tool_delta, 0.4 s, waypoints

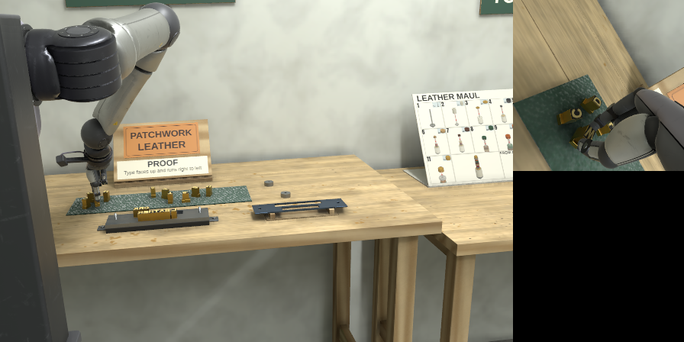R -416 404 1218, 0 100 0, -37 0 93, 5, tips 13 26 104, 13 50 106, 5 37 54, -8 35 48. Base. Camera 435, -1 28 96, 100 3 0

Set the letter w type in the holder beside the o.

R497493465500500490495t501511497i502488496m500501499r500500500
